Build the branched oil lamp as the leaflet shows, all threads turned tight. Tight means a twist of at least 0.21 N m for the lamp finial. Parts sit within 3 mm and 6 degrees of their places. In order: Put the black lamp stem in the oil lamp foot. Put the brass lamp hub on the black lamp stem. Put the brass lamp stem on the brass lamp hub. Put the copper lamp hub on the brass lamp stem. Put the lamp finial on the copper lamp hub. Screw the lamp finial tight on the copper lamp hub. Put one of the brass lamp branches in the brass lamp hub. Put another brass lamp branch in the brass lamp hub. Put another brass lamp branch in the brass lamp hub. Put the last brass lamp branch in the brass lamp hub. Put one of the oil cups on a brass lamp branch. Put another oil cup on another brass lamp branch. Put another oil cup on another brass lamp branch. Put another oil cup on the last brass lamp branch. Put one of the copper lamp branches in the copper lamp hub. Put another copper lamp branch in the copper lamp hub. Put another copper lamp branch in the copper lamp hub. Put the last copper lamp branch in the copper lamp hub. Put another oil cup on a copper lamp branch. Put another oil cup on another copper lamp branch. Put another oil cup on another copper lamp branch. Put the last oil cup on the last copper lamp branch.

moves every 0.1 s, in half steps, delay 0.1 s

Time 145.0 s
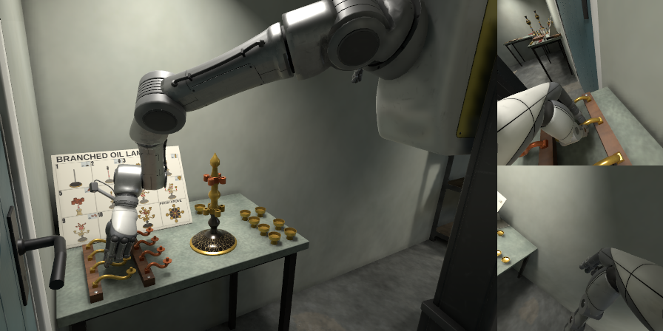C517 R609500543506600502445502583104t509490633i525612635m507613635r489613631e706465507 L411625430468594488448493585000t517461634i518442635m507453576r489456568e455517412

L501482498t501485495i503516493m500500497r500500497
L501474498t501485495m500500497r500499497
L503470497t501485494m500500497r500499497
L504470498t501484495i503515494m500500497r500499497
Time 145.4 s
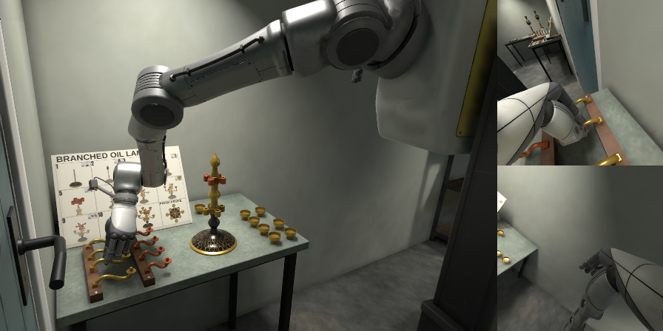C517 R609500543506600502445502583104t509490633i525612635m507613635r489613631e706465507 L410622430468594488448493585000t517461634i518442635m507452572r489456564e454514411

L503478497t501484494m500500497
L503490500t501484495m500499497r500499498
Lt501484495
Lt501485495r500499499
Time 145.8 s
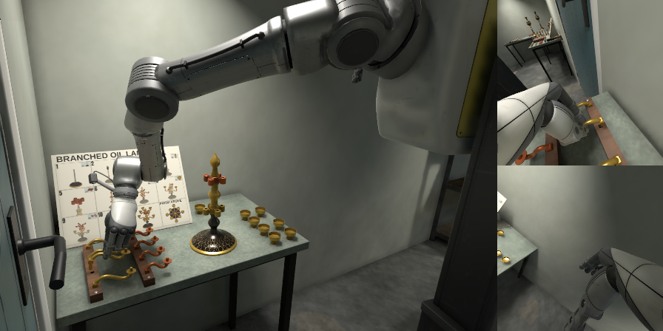C517 R609500543506600502445502583104t509490633i525612635m507613635r489613631e706465507 L411619430468594488448493585000t517461634i519442635m507452568r489455561e453510410

L504494498t501485494
L512476508t501485494
L523458520t501485494
L544444547500496500500t501485495
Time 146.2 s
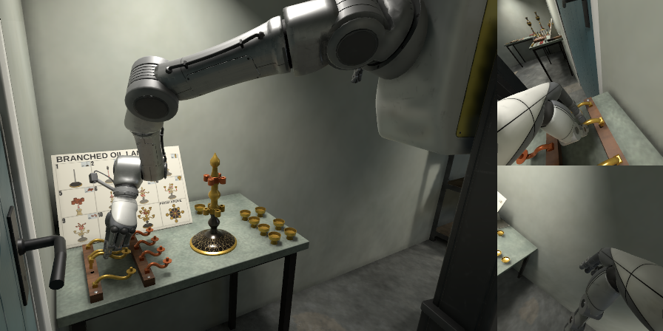C517 R609500543506600502445502583104t509490633i525612635m507613635r489613631e706465507 L412616432468594488448493585000t517461634i519442635m507451567r489454560e451507409

L564438572500490500500t501485495
L579438598503470497500t501485495
L583442612502446494500t502485495e519494570
L582446619504428490500e526504586
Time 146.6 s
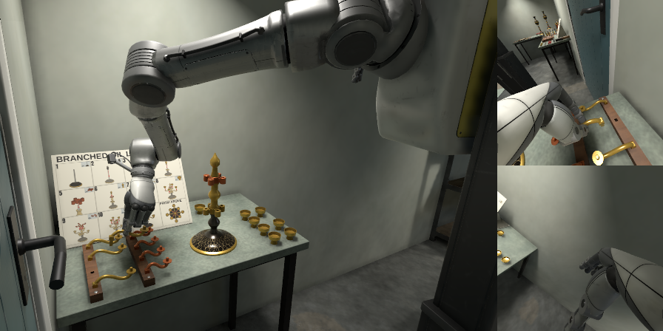C517 R610500543506600502445502583104t509490633i525612635m507613635r489613631e706465507 L422606444469594486441492580000t517461634i519442635m507451567r489454560e451503412

L580448621506418487500
L579452622509414489500
L579454622508410494500
L581458624503406500500
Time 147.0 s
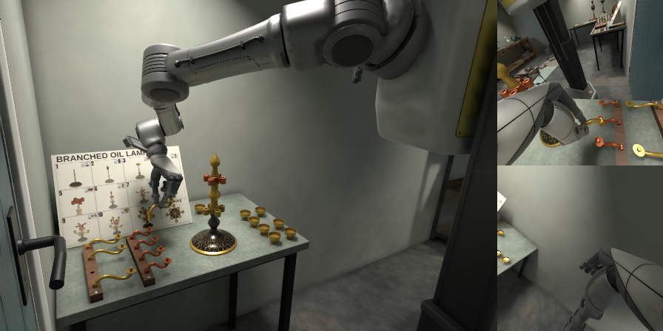C517 R609500543506600502445502583104t509490633i525612635m507613635r489613631e706465507 L439596469485596477408495538000t517461634i519442635m507451567r489454560e455503426

L581464624500402503500e514490536
L576472614499406504500e506486524
L570484596499416502500e502490510
L558500558500444500500
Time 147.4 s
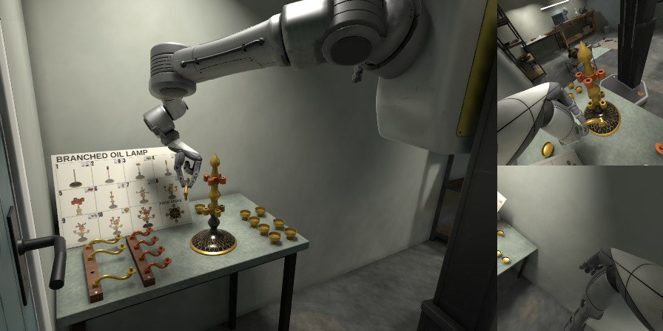C517 R610500543506600502445502583104t509490633i525612635m507613635r489613631e706464507 L455589493500596472404493474000t517461634i519442635m507451567r489454560e457500432

L541512523503472500500
L521514503503490500500
hold
L503498500
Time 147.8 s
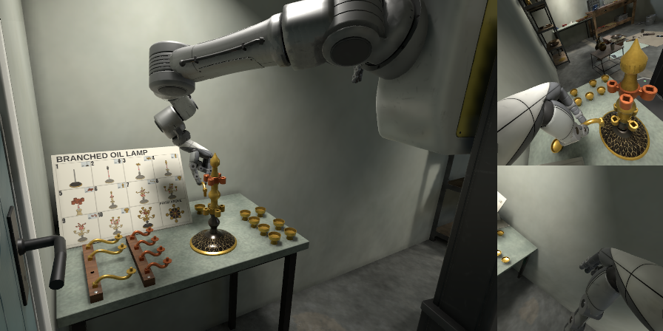C517 R610500543506600502445502583104t509490633i525612635m507613635r489613631e706465507 L464590501507596473413492450000t517461634i519442635m507451567r489454560e457500430

hold
L504498495
L513498479504496501500
L522496463507492501500
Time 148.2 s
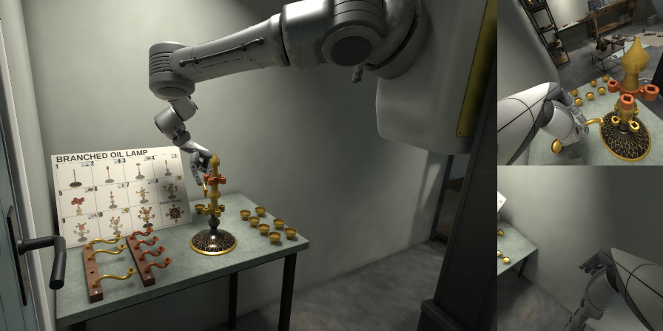C517 R610500543506600502445502583104t509490633i525612635m507613635r489613631e706465507 L464591501507596473414493450000t517461634i519442635m507451567r489454560e456500430

L524498457507492501500
L522500463506494500500
L515502476
L509502489503498500500
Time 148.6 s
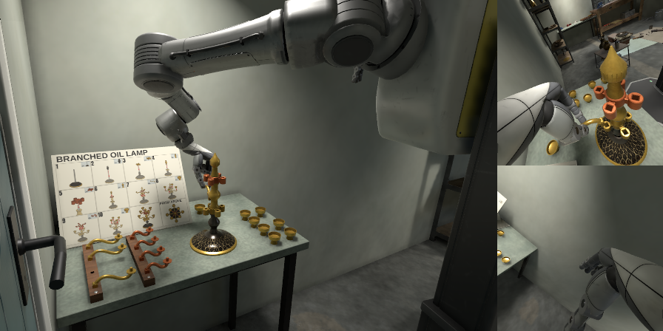C517 R610500542506600502445502583104t509490633i525612635m507613635r489613631e706465507 L468591494508597478416494446000t517461634i519442635m507451567r489454560e452497420

L504502498
L501504498t504484495
L503504497
L501504496
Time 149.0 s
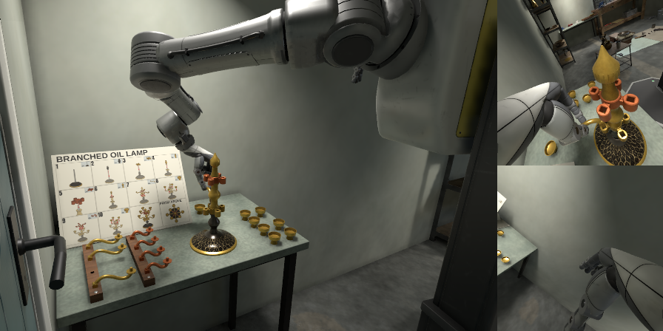C517 R610500543506600502445502583104t509490633i525612635m507613635r489613631e706465507 L469592493508597479417495445000t517461634i519442635m507451567r489454560e451498418

L501504498
hold
L502502501
hold
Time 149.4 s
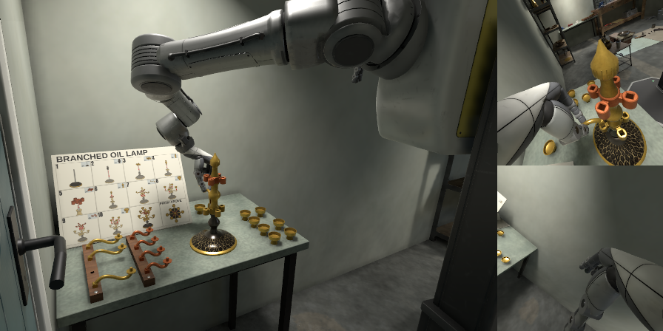C517 R610500543506600502445502583104t509490633i525612635m507613635r489613631e706465507 L469593493508597479417495445000t517461634i519442635m507451567r489454560e452499418

L502502501
L501502498t504484494
L503504497t504484494
L504506495t504484494
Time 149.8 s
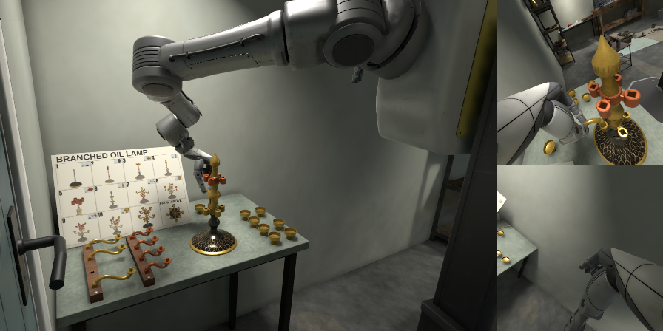C517 R610500543506600502445502583104t509490633i525612635m507613635r489613631e706465507 L469594493508597479417495445000t517461634i519442635m507451567r489454560e452499419

Lt504485494
Lt504485495
Lt505485495
Lt505484495
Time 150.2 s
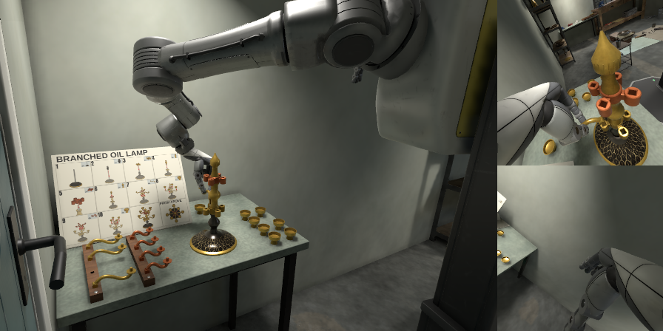C517 R610500543506600502445502583104t509490633i525612635m507613635r489613631e706465507 L468595494508597479417495445000t517461634i519442635m507451567r489454560e452500419

L504498493t505484495
L504490493t505484495
L505480494t505484495e499486504
L504474495t505484494
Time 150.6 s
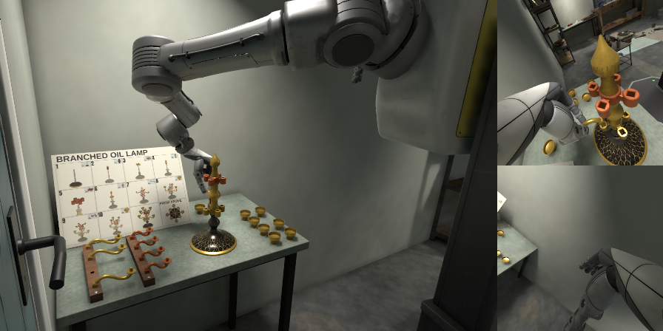C517 R610500543506600502445502583104t509490633i525612635m507613635r489613631e706465507 L469593493508597479417495445000t517461634i519442635m507451567r489454560e452498418

L500472500t505485494
L492482512t505485494
L483490528t505485495
L478496537t505485495
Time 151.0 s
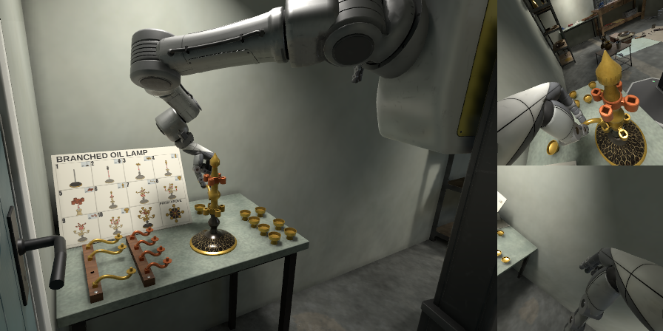C517 R610500542506600502445502583104t509490633i525612635m507613635r489613631e706464507 L468590495508597479417495445000t517461633i519441636m507451567r489454560e451496419

L478496537t505485495
L487496521t505485495
Lt505484495
Lt506484495
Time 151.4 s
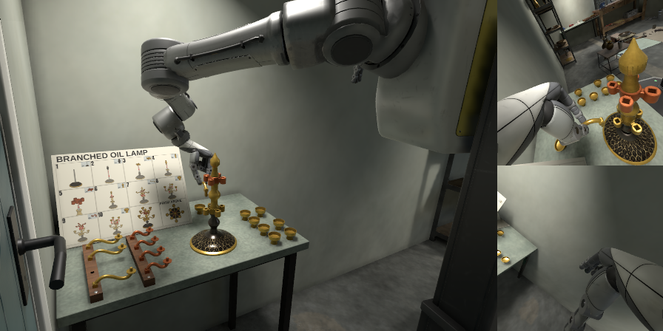C517 R609500543506600502445502583104t509490633i525612635m507613635r489613631e706464507 L464590501508597479417495445000t517461634i519442636m507451567r489454560e454499425

Lt506484495
L501498498t506485494
Lt506485494
L508500491502498501500t506485494
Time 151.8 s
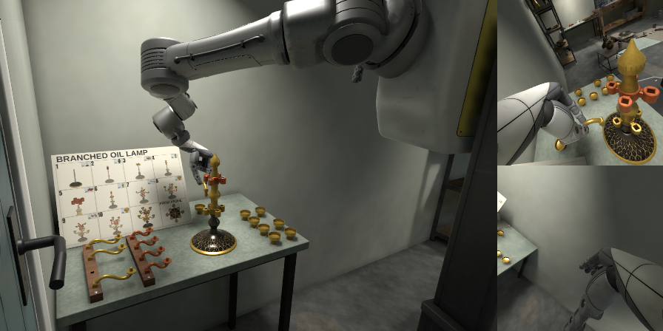C517 R610500543506600502445502583104t509490633i525612635m507613635r489613631e706464507 L464590501508597479417495445000t517460634i519441636m507451567r489454560e454499425

L518502473506496505500t506485495
L523504459508494507500t506485495e480478456
L524502457508494507500t506485495
L519500472505498504500t506484495
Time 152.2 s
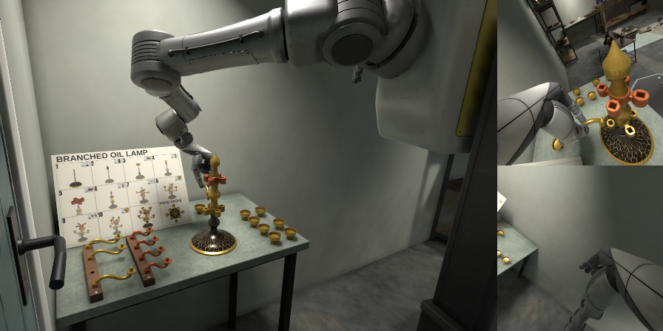C517 R610500543506600502445502583104t509490633i525612635m507613635r489613631e706464507 L467591496505598482419494442000t517461634i519441636m507451567r489454560e451496419

L515500486502506501500t506484495
L508504497500508500500t506484495
L506504500t506485494
L501504498t506485494
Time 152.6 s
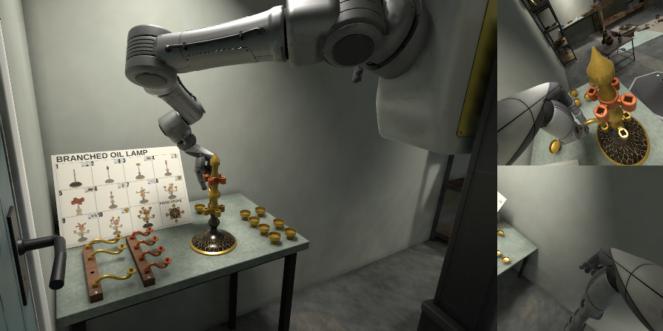C517 R610500543506600502445502583104t509490633i525612635m507613635r489613631e706465507 L469592493504599484417494445000t517460634i519441636m507451567r489454560e450495416

L501504496t507485494
L503504497t507485495
L501504498t507485495
L500502500t507485495
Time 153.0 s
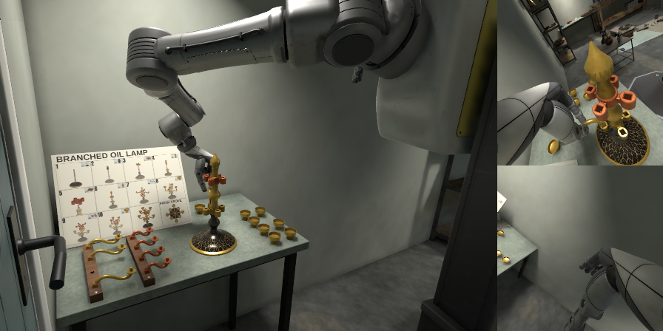C517 R610500542506600502445502583104t509490633i525612635m507613635r489613631e706465507 L469593493504599484417494445000t517460633i519441636m507451567r489454560e450496416

L499502502t507485495
L502500501t507484495
L503502500t507484495
L503504497t507484495
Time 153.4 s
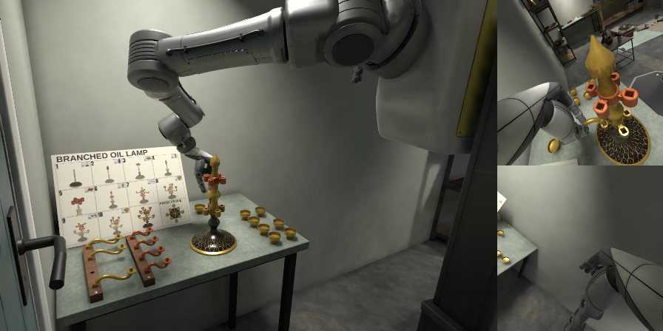C517 R610500543506600502445502583104t509490633i525612635m507613635r489613631e706465507 L469594493504599483417494445000t517460634i519441636m507451567r489454560e451497417

L504506495t507485494
L504504495t507485494
Lt507485494
Lt507485495
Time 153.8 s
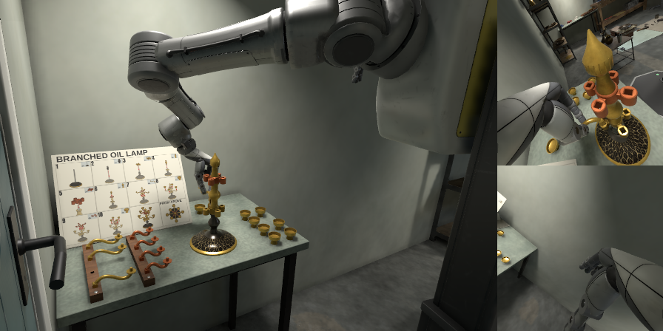C517 R610500543506600502445502583104t509490633i525612635m507613635r489613631e706465507 L469595493504599484417494445000t517460633i519441636m507451567r489454560e451497417

Lt507485495
Lt508484495
L503498500t508484495
L504504498t508484495
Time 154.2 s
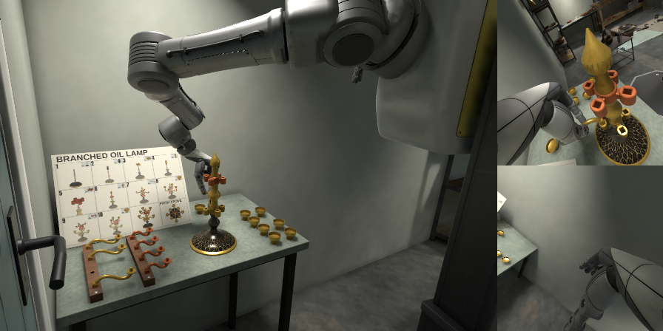C517 R609500543506600502445502583104t509490633i525612635m507613635r489613631e706465507 L469596493504599484417494445000t517461634i519441636m507451567r489454560e451498417

L504508498t508484494
L503508497t508484494
L503508497t508484494i501515494
L504508495t508484494
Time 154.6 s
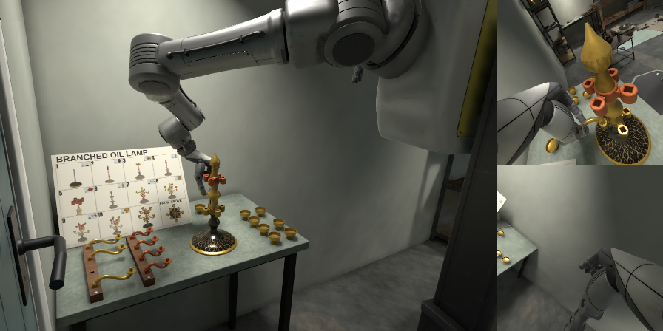C517 R610500543506600502445502583104t509490633i525612635m507613635r489613631e706465507 L469597493504599484417494445000t517461633i519442635m507451567r489454560e451499417

L504508495t508484494
L503508497t508484494i502514494
Lt508484495
Lt508484495
Lt508484495i502513495
L503502497t508483494
L503492497t508483494
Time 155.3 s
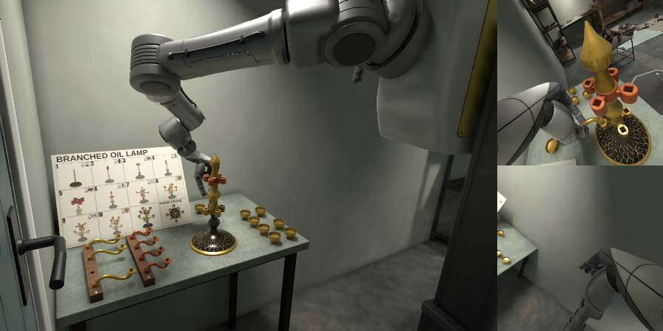C517 R610500543506600502445502583104t509490633i525612635m507613635r489613631e706465507 L469597493503599484417494445000t517462633i518442635m507451567r489454560e451499417

L503482497t508483495
L503474497t508483495
L503468497t508484495
L503468497t500491497i502512495
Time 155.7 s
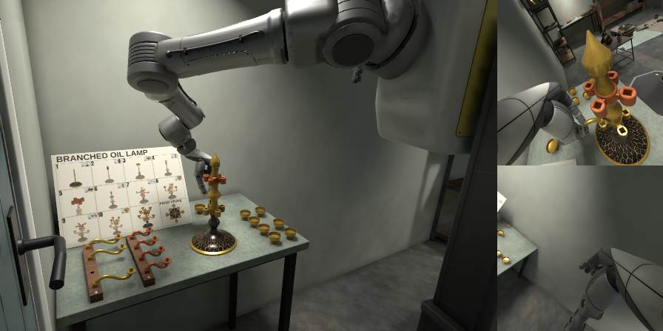C517 R609500543506600502445502583104t509490633i525612635m507613635r489613631e706465507 L469594493504599484417494445000t518456632i518445634m507451567r489454560e451497416

L496476505t500490496i502514494
L487488521t499505502i500497501m499502513r500503511
L480498533t500501502i500500501e514514542
L477500538e517514547
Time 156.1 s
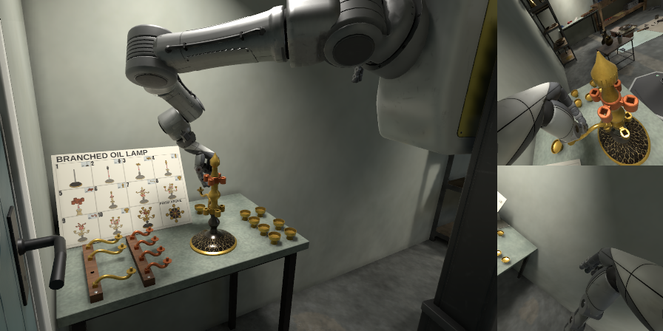C517 R610500542506600502445502583104t509490633i525612635m507613635r489613631e706465507 L467590496504599484417494445000t517458633i518444635m507453574r489456565e451496418

L482498530t500497501m500499503
L492498512t500498499
Lt501491497i502509497m500500498r500500499
Lt502485494i503516494m500500496r500500497
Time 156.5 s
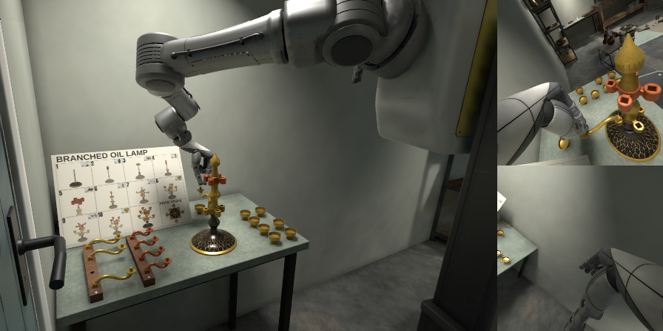C517 R609500543506600502445502583104t509490633i525612635m507613635r489613631e706465507 L464590501504599483417494445000t517457635i518443636m506453580r489457571e453497422

Lt501491497i502510497
Lt500496499i500504499m501500497r500500497
Lt501497499i500503499m501500497r500500497
L502494494497502497500t500501500i499499500m500500499r500500499
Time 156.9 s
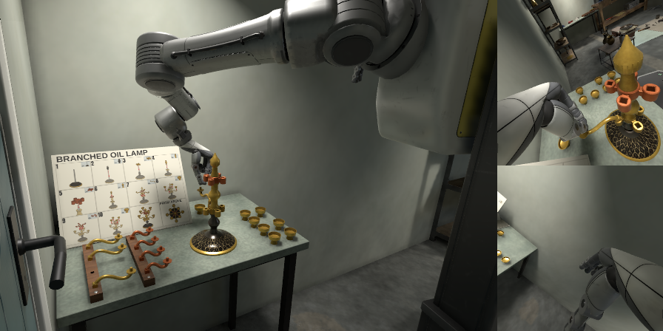C517 R610500543506600502445502583104t509490633i525612635m507613635r489613631e706465507 L464590500504599484417494445000t517456634i519445636m507453576r489457568e453497422

R503498497 L504490490495506496500t499508500i498488502m500500503r500500502
L503488487495506490500t498513500i497480502m500500505r500500505
L503490484499504486500i498483500m500500505
L502494489499502489500
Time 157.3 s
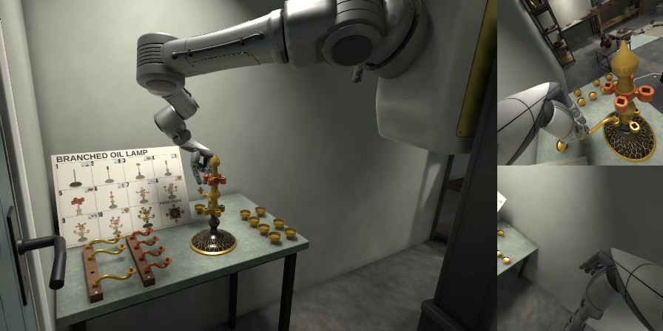C517 R610500543506600502445502583104t509490633i525612635m507613635r489613631e706465507 L464589499506598481415495447001t516464634i518439637m507453578r489457569e453497423

L502498494500502494500
hold
hold
L509516487t501497500i500502500
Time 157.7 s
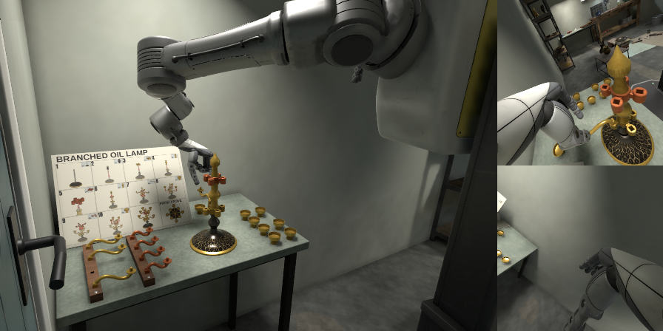C517 R610500543506600502445502583104t509490633i525612635m507613635r489613631e706465507 L465588498512597481414500448014t515471634i517428636m507453580r489457571e453499423

L514532475500498500500t501498500
L515540471t501494499i500505499m500500499r500500499
L513532476502498501500t500498500i499501500m499500500r500499500
L512522484502498501500t500499500i499501500r500499500
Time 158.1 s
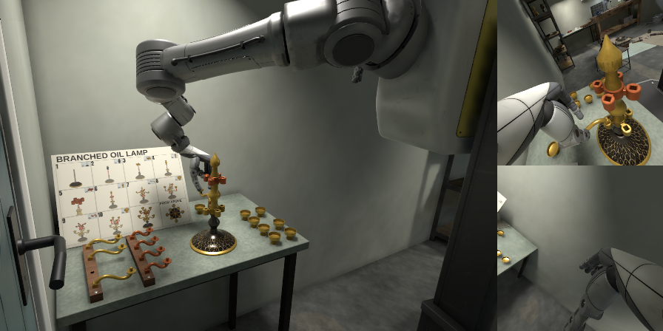C517 R610500543506600502445502583104t509490633i525612635m507613635r489613631e706465507 L466594494512597481415500448011t515468634i517430636m507453580r489457571e453501420

L506512490t501496499i501504499m500500499r500500499
L504504495t500501500i500501500m501500500r500501500
Lt501496499i501504499m500500499
Lt500501501i500498501m500500501r500500501
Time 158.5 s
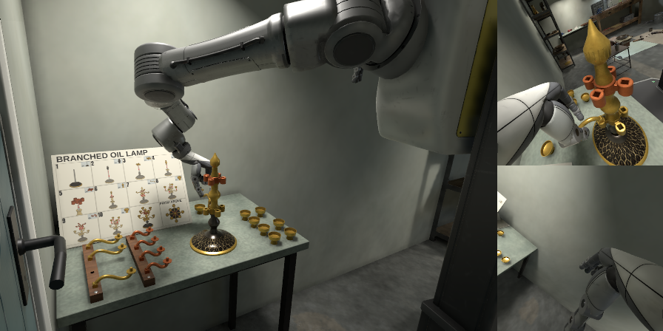C517 R610500543506600502445502583104t509490633i525612635m507613635r489613631e706465507 L468597492511598481415500447006t516465634i517433635m507453579r489456571e453503419

Lt500498500i500501500
Lt501495499i500505499m500500498r500499498
Lt500501500i499500500m500500501r500499500
Lm500500501r500500501
L503496497r500501501
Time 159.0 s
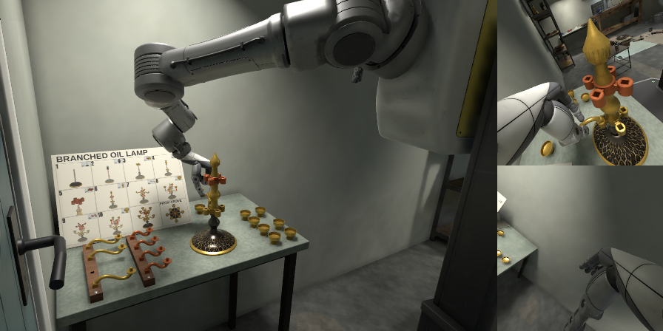C517 R610500543506600502445502583104t509490633i525612635m507613635r489613631e706465507 L468597492511598481415500447003t516463634i517435635m507453579r489456570e453503419

hold
hold
hold
Lt500497500i500503500
L500498500t501495500i501504500
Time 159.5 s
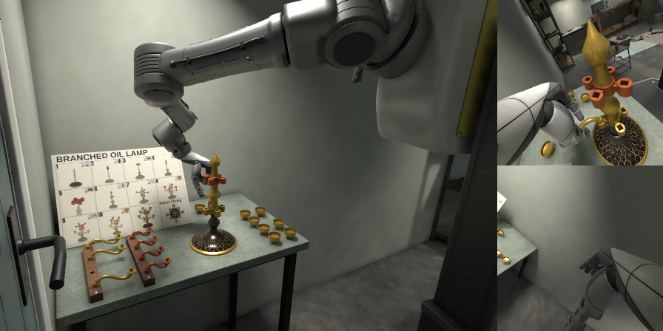C517 R610500543506600502445502583104t509490633i525612635m507613635r489613631e706465507 L468597492511598481415500447007t516466634i516433635m507453581r489457571e453502418

Li501505500
L501498498t501496500i501505500
Lt500497500i500504500
Lt500497500
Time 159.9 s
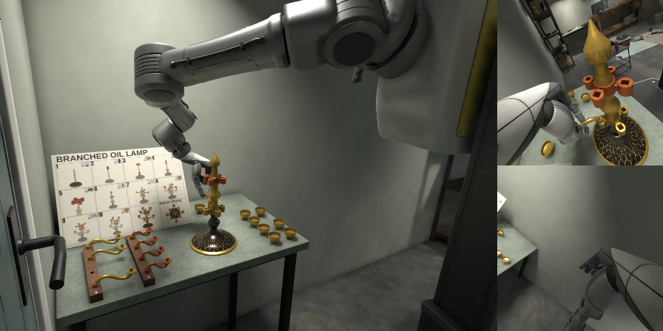C517 R610500543506600502445502583104t509490633i525612635m507613635r489613631e706465507 L468597492512598481415500447000t517461634i517438636m507453581r489457571e453502419

Lt500498499i500504498
Lt501492497i502510496m500500497r500499498
Lt501486495i503516494r500500497
Lt502483494i503516494m500500496r500500497
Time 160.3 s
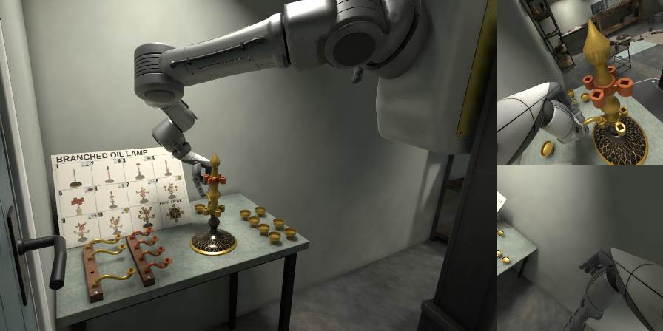C517 R610500543506600502445502583104t509490633i525612635m507613635r489613631e706465507 L468597492511598481415500447000t517460634i518440635m507453579r489456570e453502419

Lt501484494m500500497r500500497
Lt501484494m500500497r500500497
Lt501485494m500500497r500500497
Lt501485495m500500497r500499497
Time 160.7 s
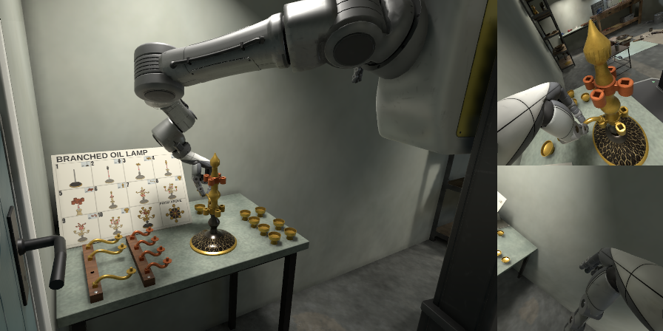C517 R610500543506600502445502583104t509490633i525612635m507613635r489613631e706465507 L468597492511598481415500447000t517459634i518440635m507453575r489457566e453502419

Lt501485495m500500497r500499497
Lt501485495m500500497r500499497
Lt501485494m500500497r500499497
L503498497502502501500t501485494m500500497
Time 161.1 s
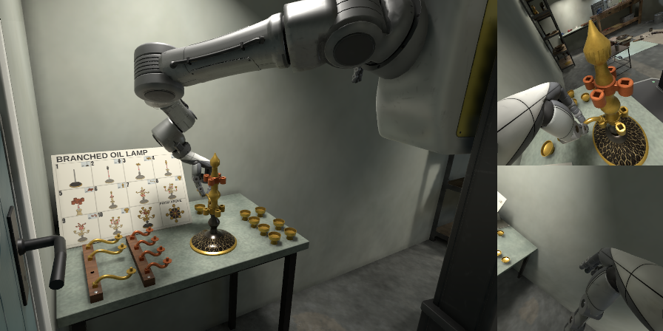C517 R610500543506600502445502583104t509490633i525612635m507613635r489613631e706465507 L468597492511598481415500447000t517459634i518440635m507453571r489455562e453502419

L507500495505504504500t501485494m500499497r500499498
L507500495506504505500t501485495r500498499
L505502494t501485495m500499498
Lt501485494r500499500
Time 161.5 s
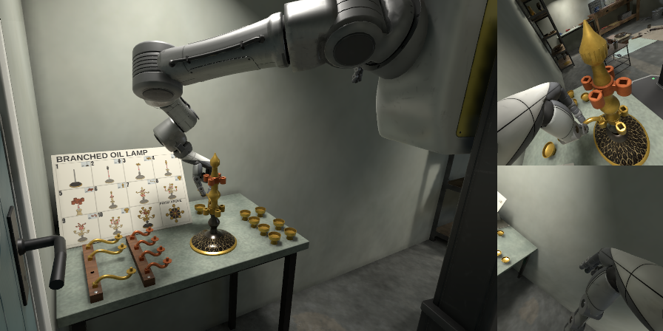C517 R610500543506600502445502583104t509490633i525612635m507613635r489613631e706465507 L468597492509598484414499449000t517459634i518440635m507452568r489453560e452502417

Lt501484494
Lt501484494
Lt501484495
L504502495t501485495
Lt501492497i501508497
L504500495t500500499i500500501
L498496499i500499500e504496511
L489488504t500501500
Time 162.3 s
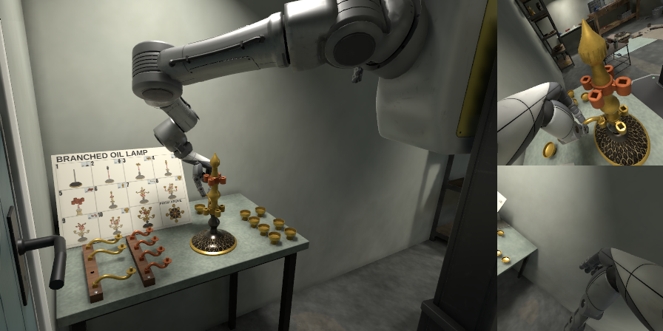C517 R610500543506600502445502583104t509490633i525612635m507613635r489613631e706465507 L468597492509598484414499449000t517460634i518440635m507451567r489453560e452502417

L475480505500506500500i500500499
L463476497497516500500t500502500i500499499
L446478474496532499500t499505500i499495500m500500501
L428480448493550499500t499509500i499490500m500500502r500502505
